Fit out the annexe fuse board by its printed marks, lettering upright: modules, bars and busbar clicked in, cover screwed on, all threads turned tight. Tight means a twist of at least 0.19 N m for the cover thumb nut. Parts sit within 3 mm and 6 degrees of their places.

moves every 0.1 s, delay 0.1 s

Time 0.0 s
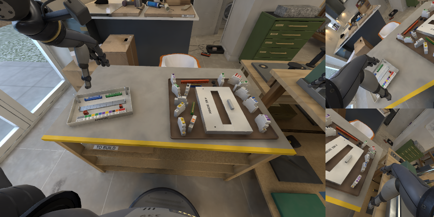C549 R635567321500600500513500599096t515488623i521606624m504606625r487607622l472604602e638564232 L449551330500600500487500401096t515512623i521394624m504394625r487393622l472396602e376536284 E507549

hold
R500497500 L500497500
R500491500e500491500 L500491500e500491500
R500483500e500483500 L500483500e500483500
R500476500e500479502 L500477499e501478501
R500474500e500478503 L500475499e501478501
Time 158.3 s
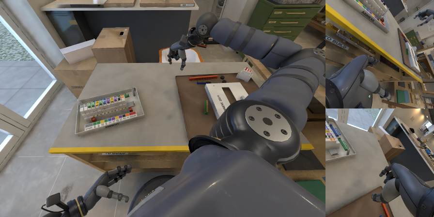C553 R517586386500600500428500570039t515510624i515584625m507544574r490541566l479539559e601549325 L467628262598518509516458411096t515512623i521394624m504394625r487393622l472396602e451625162 E457553

L499500499 B500500561
R499499500 B500500568
B500500573
B500500576
R499500499 B500500577
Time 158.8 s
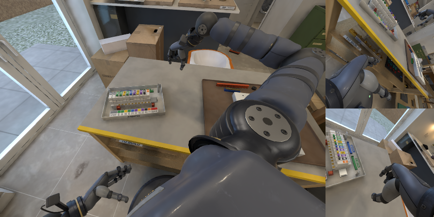C553 R517586386500600500428500570039t515510624i515584625m507544574r490541566l479539559e597549328 L467628262598518509516458411096t515512623i521394624m504394625r487393622l472396602e452625160 E457553

B500500578
B500500577
B500500575
B500500571
B500500565
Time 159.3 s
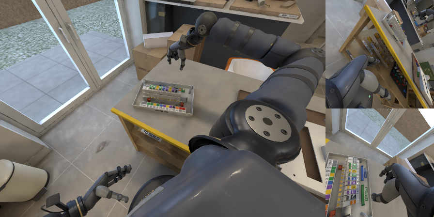C553 R517586385500600500428500570039t515510624i515584625m507544574r490541566l479539559e598549328 L467628262598518509516458411096t515512623i521394624m504394625r487393622l472396602e452625160 E457553

B500500558
R501500500 B500500550
B500500541
R501500500 B500500531
B500500521
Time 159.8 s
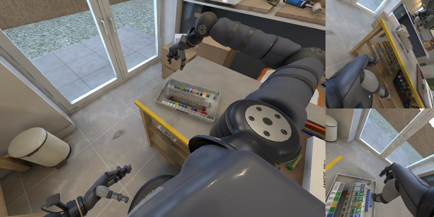C553 R517586386500600500428500570039t515510624i515584625m507544574r490541566l479539559e600549326 L467628262598518509516458411096t515512623i521394624m504394625r487393622l472396602e451625161 E457553

R502500500 B500500511
L501500501 B496500503
B485500499
B470500499
R503497497 B457500499
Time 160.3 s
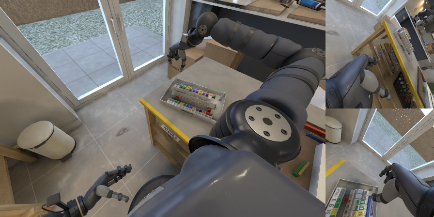C553 R517587385500600499428500570039t515510624i515584625m507544574r490541566l479539559e603549322 L467629262598518509516458411096t515512623i521394624m504394625r487393622l472396602e453625159 E457553

B448500499
B443500500
B443500500
B448500500
B456500500
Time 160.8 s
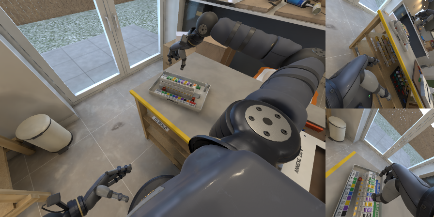C553 R517586386500600500428500570039t515510624i515584625m507544574r490541566l479539559e602549323 L467628262598518509516458410096t515512623i521394624m504394625r487393622l472396602e452625160 E457553

B467500500
B481500500
B494500498
B501500490
B501500479
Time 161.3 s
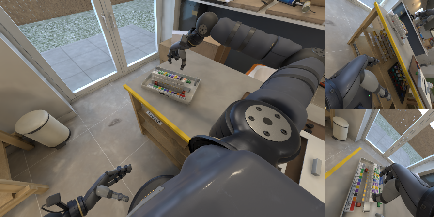C553 R517586386499600500428499570039t515510624i515584625m507544574r490541566l479539559e600549325 L467628263598518509516458410096t515512623i521394624m504394625r487393622l472396602e450625162 E457553

B500500466
R503499498 B500500456
R503500499500501500500 B500500447
B500500439
B500500432
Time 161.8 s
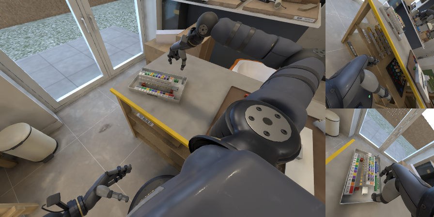C553 R518586385500600500429500570039t515510624i515584625m507544574r490541566l479539559e604549322 L467628262598518509516458411096t515512623i521394624m504394625r487393622l472396602e449625163 E457553

B500500428
L501500500 B500500425
B500500423
R500499500 B500500424
B500500426
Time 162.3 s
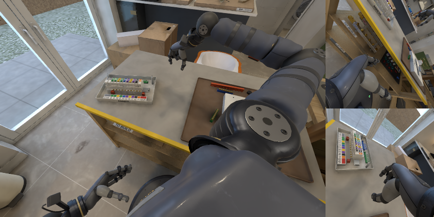C553 R518586385500600500429500570039t515510624i515584625m507544574r490541566l479539559e601549324 L467628262598518509516458411096t515512623i521394624m504394625r487393622l472396602e451625162 E457553

B500500430
B500500436
B500500444
B500500453
R499500500 B500500463
